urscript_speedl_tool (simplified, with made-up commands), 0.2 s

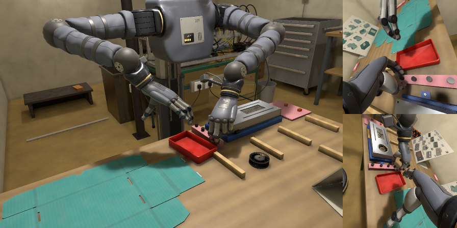R -30 354 707, 0 100 0, 99 0 -16, 96, tips 15 -28 114, 21 121 115, 4 121 115, -12 122 112, -28 118 92. L 135 429 718, 0 100 0, 49 0 87, 22, tips 15 -28 124, 24 -65 125, 6 -64 125, -10 -41 61, -22 -39 55. Base. Camera 468, -2 43 90, 100 4 0

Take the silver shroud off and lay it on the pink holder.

right: speedl(in_tool([0.000, 0.000, 0.000, 0.00, 0.00, 0.00]), a=5)
right: rq_move(0)
right: set_thumb([0.000, 0.050, 0.026])
right: set_index([0.000, -0.025, 0.015])
right: set_middle([0.001, -0.016, 0.007])
right: set_ring([0.000, 0.000, 0.000])
right: set_little([0.000, 0.000, 0.000])
left: speedl(in_tool([0.000, 0.000, 0.000, 0.00, 0.00, 0.00]), a=5)
left: rq_move(199)
left: set_thumb([0.000, 0.000, 0.000])
left: set_index([0.000, 0.000, 0.000])
left: set_middle([0.005, 0.004, -0.001])
left: set_ring([0.000, -0.001, 0.006])
left: set_little([0.007, 0.009, 0.013])
set_base([0.000, 0.000, 0.00])
